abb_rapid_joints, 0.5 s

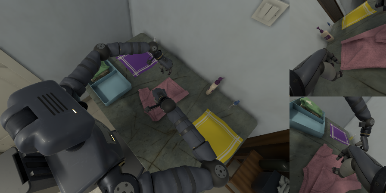R joints 82 35 -93 114 65 -42 22, 465 34 113, 7 14 -99, 41 90 16, 15, tips 15 26 125, 15 68 125, 7 43 74, -10 40 66, -21 39 59. L joints 85 32 -96 60 122 -50 -52, 674 144 87, 3 -7 -100, -41 91 -8, 14, tips 15 -26 125, 15 -67 126, 6 -43 74, -10 -40 66, -21 -39 59. Torso joints 603. Base. Camera 189 -203 876, 27 34 -90, 76 -65 -2
T_ROB_R: MoveAbsJ [81.8,34.5,-92.6,114.3,65.0,-42.1,22.1], vmax, fine, tool0;
T_ROB_R: g_MoveTo 14.9;
T_ROB_R: Set_thumb [15.2,25.7,124.7];
T_ROB_R: Set_index [15.1,67.8,125.2];
T_ROB_R: Set_middle [6.6,43.2,74.4];
T_ROB_R: Set_ring [-9.7,40.1,66.5];
T_ROB_R: Set_little [-20.9,39.3,59.3];
T_ROB_L: MoveAbsJ [84.9,32.1,-96.0,59.9,122.3,-49.9,-51.8], vmax, fine, tool0;
T_ROB_L: g_MoveTo 14.1;
T_ROB_L: Set_thumb [14.8,-26.3,124.5];
T_ROB_L: Set_index [14.8,-67.4,125.7];
T_ROB_L: Set_middle [6.4,-43.2,74.3];
T_ROB_L: Set_ring [-9.9,-40.3,65.7];
T_ROB_L: Set_little [-21.4,-39.0,59.4];
Set_torso [603.2];
Set_base [0.0,0.0,0.0];

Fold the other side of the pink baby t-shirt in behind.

T_ROB_R: MoveAbsJ [80.7,20.3,-93.7,105.0,61.9,-43.7,25.6], vmax, fine, tool0;
T_ROB_R: g_MoveTo 14.6;
T_ROB_R: Set_thumb [15.3,25.9,124.3];
T_ROB_R: Set_index [15.6,67.4,125.0];
T_ROB_R: Set_middle [6.5,43.2,73.7];
T_ROB_R: Set_ring [-9.7,40.1,66.6];
T_ROB_R: Set_little [-21.6,39.3,59.4];
T_ROB_L: MoveAbsJ [83.1,26.7,-95.1,50.7,122.8,-51.8,-54.8], vmax, fine, tool0;
T_ROB_L: Set_thumb [14.5,-26.9,124.8];
T_ROB_L: Set_index [14.6,-67.3,125.6];
T_ROB_L: Set_middle [6.4,-43.6,74.4];
T_ROB_L: Set_ring [-10.0,-40.7,65.2];
T_ROB_L: Set_little [-20.6,-38.9,59.1];
Set_torso [602.2];
Set_base [0.2,0.0,0.0];
